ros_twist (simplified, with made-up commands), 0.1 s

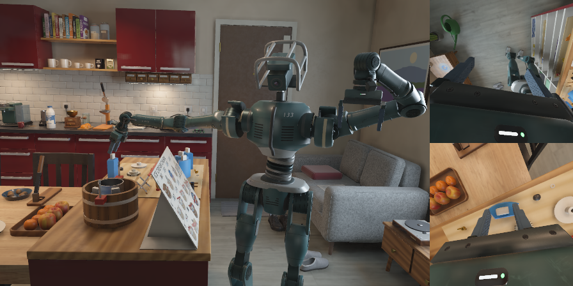R 153 -892 158, 9 -41 -91, -97 -24 1, 47. L 322 339 424, 0 0 -100, 0 -100 0, 110. Base. Camera 1484 324 564, -90 -40 -20, -41 91 3

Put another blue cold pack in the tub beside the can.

right_twist: {linear: {x: -0.005, y: -0.001, z: -0.071}, angular: {x: 0.00, y: 0.00, z: 0.00}}
right_gripper: {position: 0.047}
left_twist: {linear: {x: 0.000, y: 0.000, z: 0.000}, angular: {x: 0.00, y: 0.00, z: 0.00}}
left_gripper: {position: 0.110}
cmd_vel: {linear: {x: 0.000, y: 0.000}, angular: {z: 0.00}}
